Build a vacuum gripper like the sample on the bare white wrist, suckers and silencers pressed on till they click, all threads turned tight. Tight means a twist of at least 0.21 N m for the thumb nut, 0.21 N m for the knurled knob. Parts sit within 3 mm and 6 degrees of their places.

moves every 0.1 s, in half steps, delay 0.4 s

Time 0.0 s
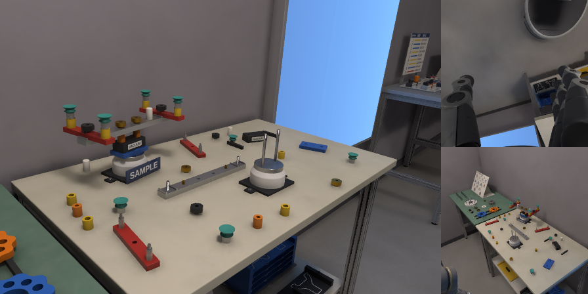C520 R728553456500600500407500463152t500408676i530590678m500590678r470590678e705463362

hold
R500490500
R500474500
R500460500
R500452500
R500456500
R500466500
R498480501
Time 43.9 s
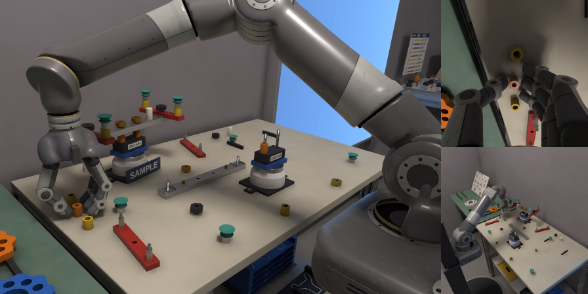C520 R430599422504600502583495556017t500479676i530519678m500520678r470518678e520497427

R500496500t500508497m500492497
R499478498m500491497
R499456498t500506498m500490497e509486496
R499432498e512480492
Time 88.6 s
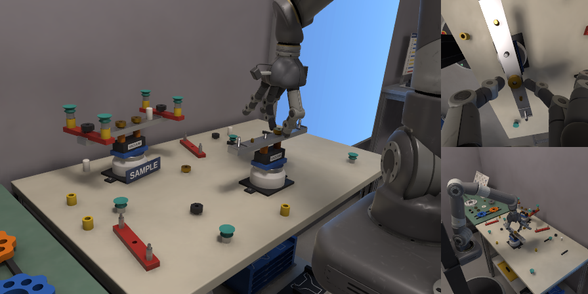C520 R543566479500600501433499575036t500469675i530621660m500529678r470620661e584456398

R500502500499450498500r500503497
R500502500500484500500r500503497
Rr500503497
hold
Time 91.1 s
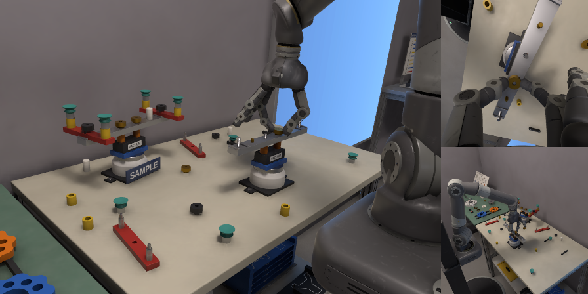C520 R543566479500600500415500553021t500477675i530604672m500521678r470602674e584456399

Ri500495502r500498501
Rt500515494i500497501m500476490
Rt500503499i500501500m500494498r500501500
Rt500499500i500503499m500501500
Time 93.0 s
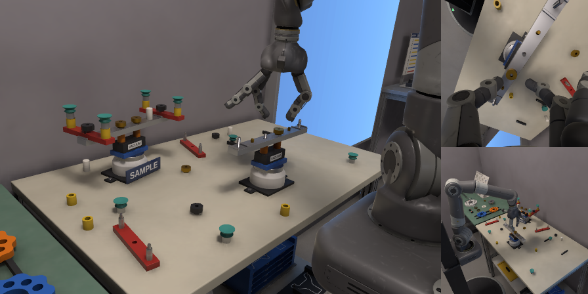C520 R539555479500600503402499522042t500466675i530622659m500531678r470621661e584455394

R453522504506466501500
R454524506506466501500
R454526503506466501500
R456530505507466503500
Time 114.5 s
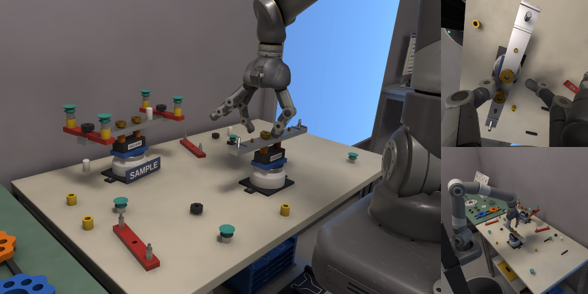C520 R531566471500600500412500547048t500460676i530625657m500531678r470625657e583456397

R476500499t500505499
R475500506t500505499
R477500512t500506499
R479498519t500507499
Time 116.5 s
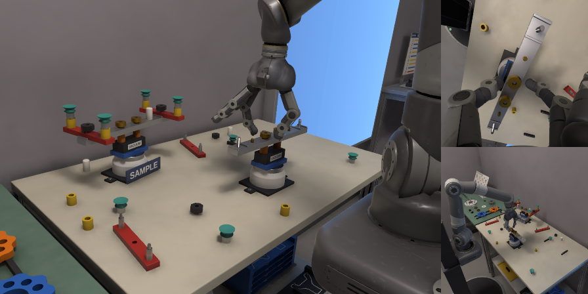C520 R534566469499600500402499519042t500466676i530625657m500531678r470625657e583455394

hold
hold
Rt500503500m500497500
Rt500511500m500489500
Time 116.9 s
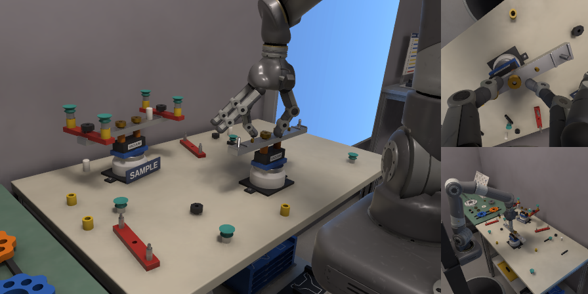C520 R534566469500600500404500474042t500466676i530625657m500531678r470625657e583455393

Rt500512500m500488500
Rt500512500m500488500
Rt500506500m500495500
Rt500507497i500498501m500487495r500498502
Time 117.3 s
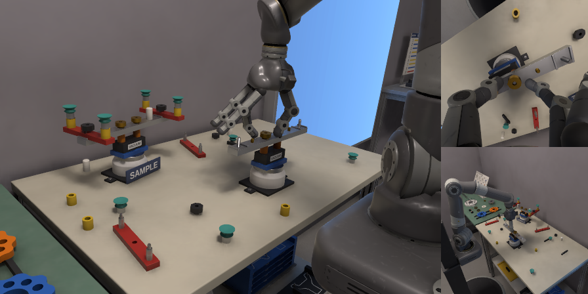C520 R534566469500600500404500473031t500471676i530625657m500526678r470625657e583455394

Rt500515493i500495504m500474488r500495505
Rt500522489i500492506m500465481r500491508
Ri500492506m500466483r500491507
R500500500t500523490i500492506m500465482r500492506
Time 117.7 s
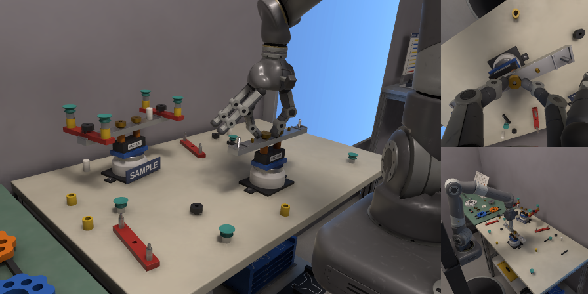C520 R534566469500600500404500474022t500476676i530623659m500521679r470624658e583455393

R500500500i500492505r500492506
R500500500500520500500i500492505m500465483r500492505
R500500500500546500500i500492505r500492505
R500500500500560500500i500492505
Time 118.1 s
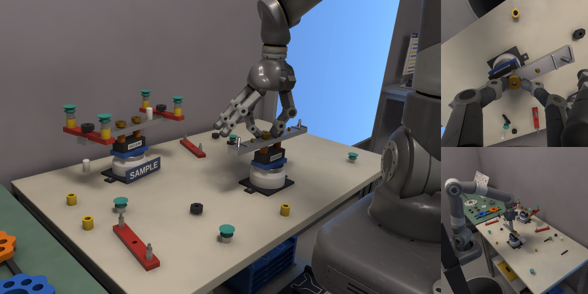C520 R534566469500600500404500474019t500477675i530614665m500520678r470614666e583455394

R500500500500562500500i500492505r500494504
R500500500500564500500i500492504r500494503
R500500500500564500500i500492504
R500500500500562500500
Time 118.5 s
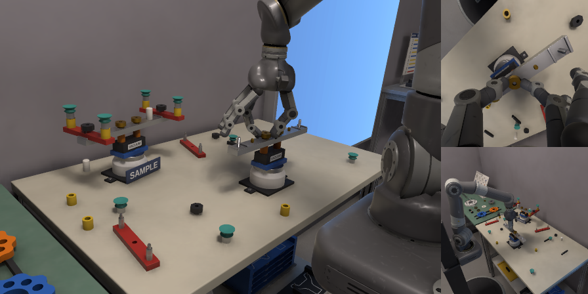C520 R534566469500600500400500508019t500478675i530605671m500520678r470605671e583455394

R500500500500562500500i500496502r500497501
R500500500500550500500r500496502
R500500500500532500500
R500500500500498500500
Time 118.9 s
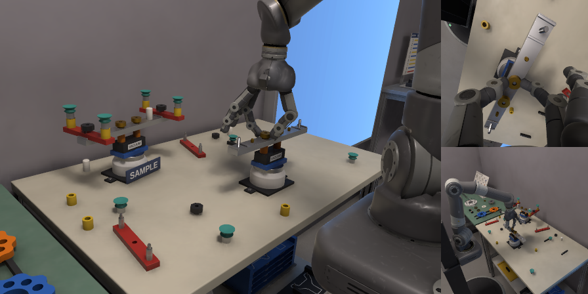C520 R534566469500600500412500548019t500477675i530597675m500520678r470600674e583455394

hold
hold
hold
hold
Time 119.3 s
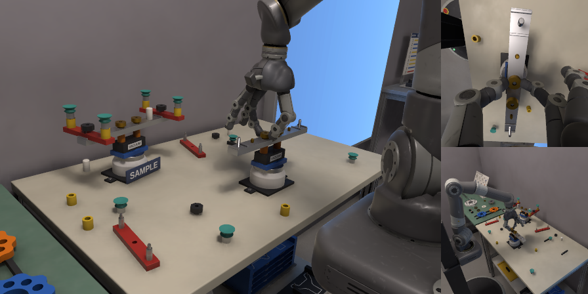C520 R534566469500600500422500563019t500477675i530595676m500520678r470596676e583455394

Rt500520492m500469486r500499500
Rt500508497m500487495
Rt500499500m500501500r500501500
R500500500498500501500t500498500m500502500r500501500
Rt500497500m500503500
Rt500496500m500503500
Rt500489500i500512494m500511500r500512494
R500498500t500481500i500520489m500518500r500520488
R498486497t500475500i500520488m500524500r500520487
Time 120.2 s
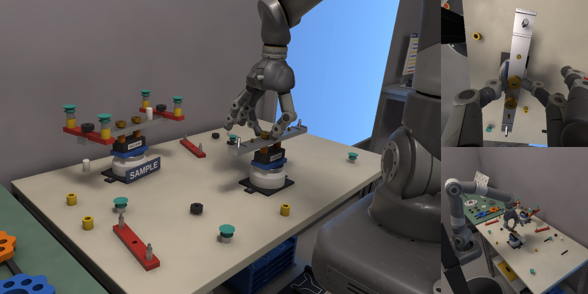C520 R534566469499600500422500562024t500475675i530595676m500523678r470596676e583455394

R492476491502502499500t500472500i500516489m500527500r500515489
R475486473502504499500t500471500i500512491m500528500r500511491
R459504455500504500500t500469500m500528500
R445514440500506500500t500471500i500505496m500528500r500505496
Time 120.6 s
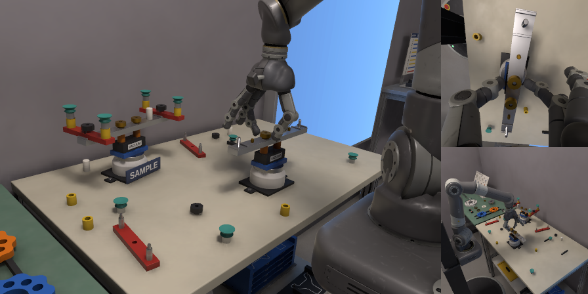C520 R534566469499600500422500563049t500463676i530609669m500535678r470609669e583455393

R434518431500506500500t500482500m500520499
R431518426500506500500t500489500i500501499
R429520422500506500500t500494499
R427520421498506501500t500494499
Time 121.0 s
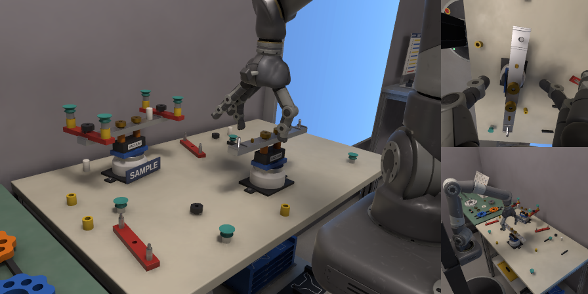C520 R527564462500600500424499565115t500430677i530623658m500569679r470623659e582455389

R427518421498508501500t500497499
R427518423498508501500t500499500i500502498
R427518423498506501500
R429520422498506501500e476510556
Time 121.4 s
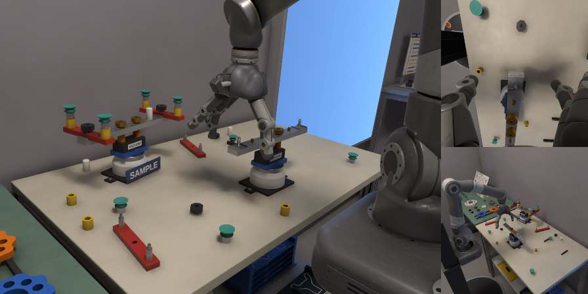C520 R511568445500600501427500569145t500415676i530623658m500584678r470625657e581455390

R427520421499506503500e467514559
R426518422499508503500
R426518422498508501500
R429518422498506501500
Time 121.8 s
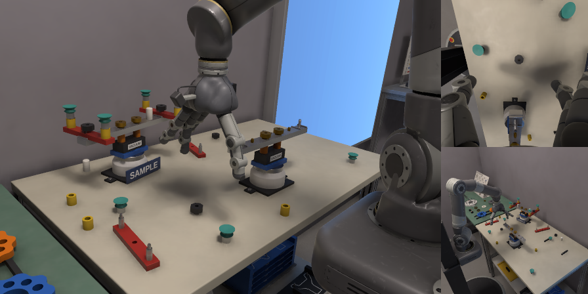C520 R495572428501600500431500573148t500413676i530623659m500584678r470625657e576457401

R433518426501506502500
R442518435501506502500
R452518448499504503500
R472522471
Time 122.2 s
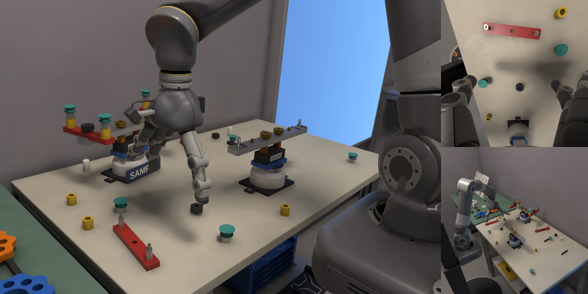C520 R477577408501600500436501577147t500413676i530623659m500584678r470625657e564462412

R488524489
R497516499
hold
R502498499500502500500
